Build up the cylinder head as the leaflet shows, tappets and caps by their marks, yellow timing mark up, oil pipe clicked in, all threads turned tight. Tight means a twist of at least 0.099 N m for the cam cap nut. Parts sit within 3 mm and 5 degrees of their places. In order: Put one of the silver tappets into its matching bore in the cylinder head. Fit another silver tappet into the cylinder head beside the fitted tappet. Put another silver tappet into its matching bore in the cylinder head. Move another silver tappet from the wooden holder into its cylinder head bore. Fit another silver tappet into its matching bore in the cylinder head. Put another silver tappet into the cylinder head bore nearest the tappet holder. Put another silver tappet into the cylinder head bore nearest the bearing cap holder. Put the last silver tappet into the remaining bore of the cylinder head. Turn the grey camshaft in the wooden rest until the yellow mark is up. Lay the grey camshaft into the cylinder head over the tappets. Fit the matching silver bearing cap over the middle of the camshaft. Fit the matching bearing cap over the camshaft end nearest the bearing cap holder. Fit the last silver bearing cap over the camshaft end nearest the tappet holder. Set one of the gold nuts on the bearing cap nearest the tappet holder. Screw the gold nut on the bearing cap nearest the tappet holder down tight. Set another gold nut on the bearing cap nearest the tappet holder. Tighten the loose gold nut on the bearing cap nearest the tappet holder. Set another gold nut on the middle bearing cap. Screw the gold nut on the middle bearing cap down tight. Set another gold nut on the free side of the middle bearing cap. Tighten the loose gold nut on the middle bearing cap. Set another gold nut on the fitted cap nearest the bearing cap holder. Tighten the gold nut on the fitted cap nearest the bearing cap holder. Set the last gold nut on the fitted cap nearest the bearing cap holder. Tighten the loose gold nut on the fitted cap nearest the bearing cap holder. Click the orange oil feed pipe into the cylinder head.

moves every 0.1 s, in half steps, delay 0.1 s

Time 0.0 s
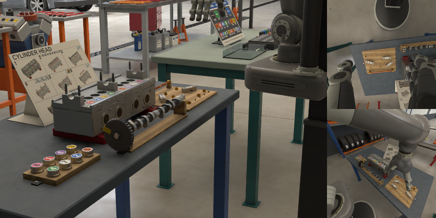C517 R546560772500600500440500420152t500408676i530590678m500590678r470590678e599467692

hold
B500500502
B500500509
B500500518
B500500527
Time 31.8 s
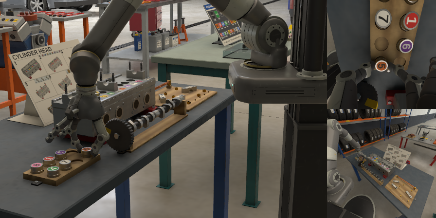C517 R437646623496600502411495546029t500473676i530623658m500525678r470620661e506504632

R500496500i500492506r500492506
R500474502i500492506m500450470r500492506
R500448504i500492506m500450471r500494505
R503424512t500534484i500492505r500494504
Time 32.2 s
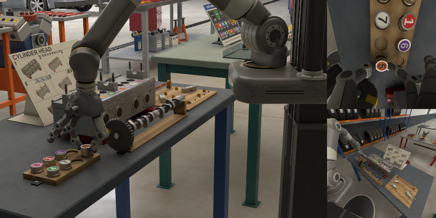C517 R437642623496600502411495546027t500474675i530614666m500525677r470612667e507502633

R505408525i500492505r500496503
R506394541i500492505r500498501
R506388555i500492505
R507386559i500492504
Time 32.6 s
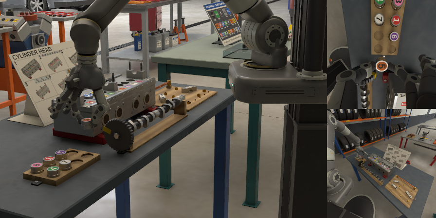C517 R438620630495600502411495546027t500474675i530604672m500525677r470606672e517491638

R507390563
R509408580
R511430596i500496501
R514458612
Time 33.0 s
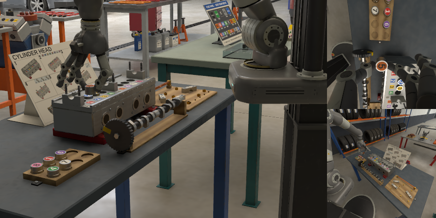C517 R440598646495600502411495546027t500474675i530597675m500525677r470603673e528481646

R514480624
R514490628
R516490627
R516490627
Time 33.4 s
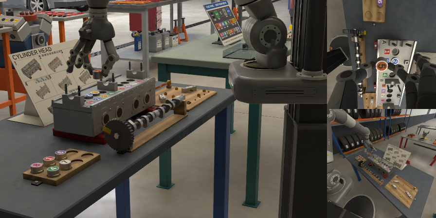C517 R444593677495600502411495546027t500474675i530594676m500525677r470603673e532478658

R516490629
R516490627
R514494624
R513516616
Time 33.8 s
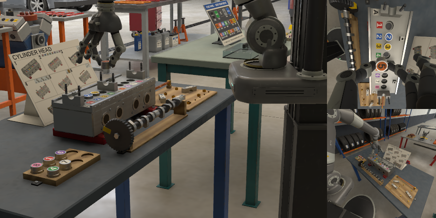C517 R447591702496600502411495546027t500474675i530594676m500525677r470603673e532479665

R513544604
R509570567
R505582531
R501572508e469524507
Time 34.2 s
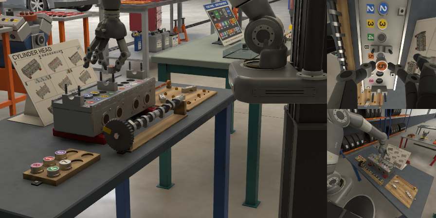C517 R449603721496600501411496546027t500474675i530594676m500525677r470603673e526484674

R500552500
R500526498
hold
hold
